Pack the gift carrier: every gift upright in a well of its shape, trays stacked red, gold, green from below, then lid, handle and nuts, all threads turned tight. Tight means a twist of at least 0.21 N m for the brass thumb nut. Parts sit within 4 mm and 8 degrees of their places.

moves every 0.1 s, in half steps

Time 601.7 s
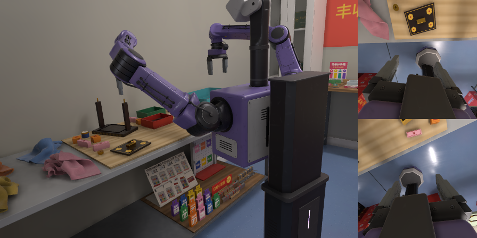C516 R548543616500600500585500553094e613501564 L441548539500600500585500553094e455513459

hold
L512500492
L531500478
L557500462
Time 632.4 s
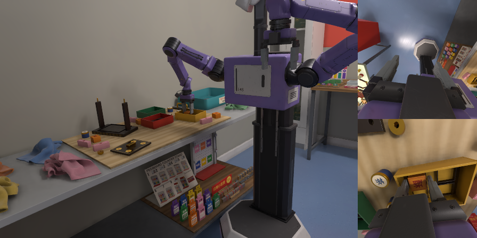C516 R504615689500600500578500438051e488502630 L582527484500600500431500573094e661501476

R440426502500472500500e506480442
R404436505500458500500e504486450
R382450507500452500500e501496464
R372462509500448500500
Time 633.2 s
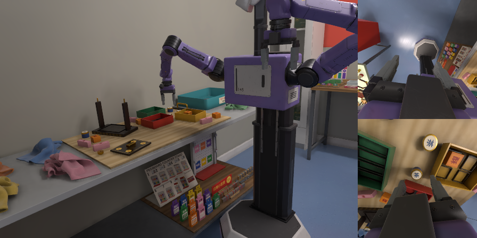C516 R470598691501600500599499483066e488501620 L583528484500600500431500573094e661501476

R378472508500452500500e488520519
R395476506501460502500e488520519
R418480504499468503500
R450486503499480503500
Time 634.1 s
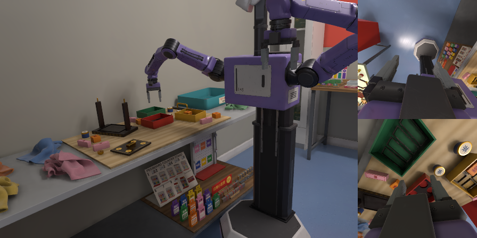C516 R448593692500600500599500512066e486505625 L582528484500600500431500573094e661501476

B505500500
B514500500
B525500500
B535500501
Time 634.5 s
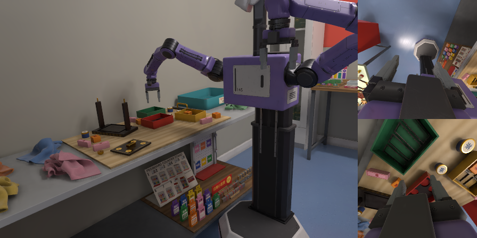C516 R445593689499600500599501512066e482505621 L580527481500600499431500573094e657501472

B544500501
B552500502
B559500502
B565500502
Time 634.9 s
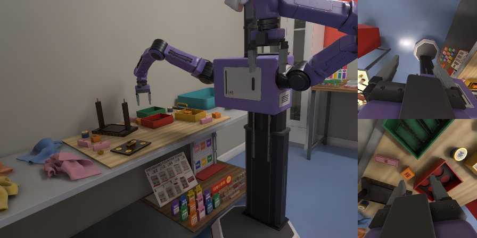C516 R430593674500600500599500513066e467505607 L565527467500600500431500572094e643501458

B569500501
B572500502
B573500502
B573500502
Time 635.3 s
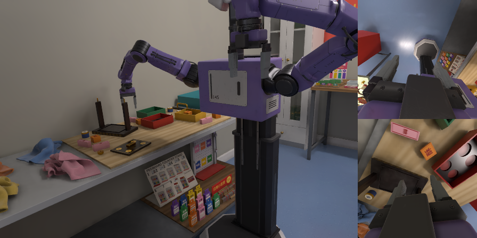C516 R408593653500600500599500513066e446505586 L544528446500600500431500572094e623501438

B571500502
B567500502
B562500501
B555500501
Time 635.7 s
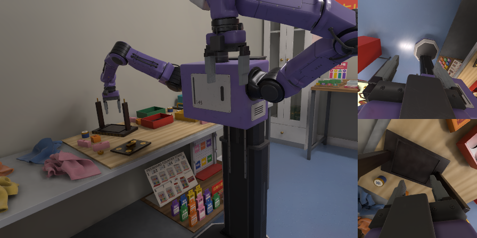C516 R388593633500600500599500513066e426505566 L524528426500600500430500572094e603501419

R504500502 B548500501
B539500501
B530500501
B519500501
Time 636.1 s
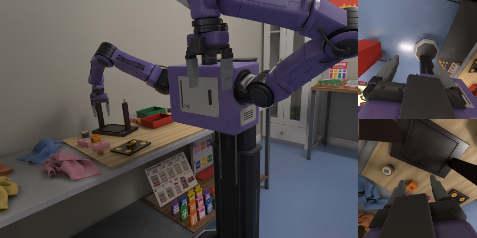C516 R375593621500600500599500514066e414505554 L512528414500600500430500572094e591501408

B509500500
hold
hold
hold
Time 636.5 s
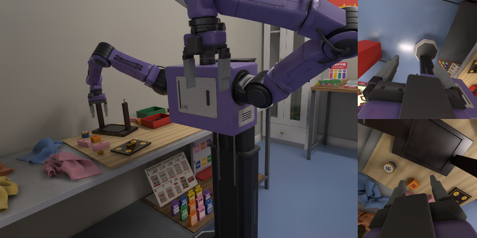C516 R374593619500600500599500514066e412505552 L511527414500600500430500572094e590501406

hold
hold
hold
hold
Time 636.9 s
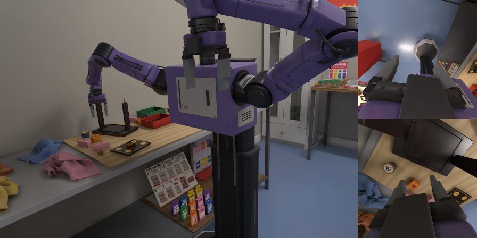C516 R374593619500600500599500514066e413505553 L511528413500600500430500572094e590501406

hold
hold
hold
R478510502500490500500
